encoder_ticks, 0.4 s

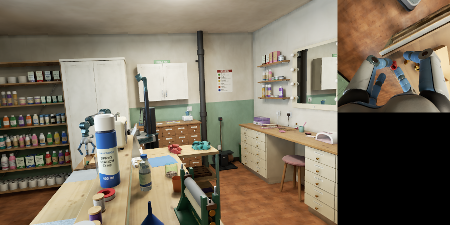R joints 2 -33 47 67 0 65 -53, 648 250 44, 0 1 -100, 11 99 1, 13, tips 0 -18 157, 47 0 157, 0 14 158, -46 0 158. Torso joints 587. Base. Camera 939 2206 564, -53 -84 -10, -84 54 -6
2069,1674,2582,2815,2043,2790,1450,13,0,-18,157,47,0,157,0,14,158,-46,0,158,587,0,0,2048

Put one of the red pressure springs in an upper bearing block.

2123,1601,2423,2959,2042,2807,1471,0,0,-14,156,47,0,157,0,10,156,-47,0,158,587,0,0,2048
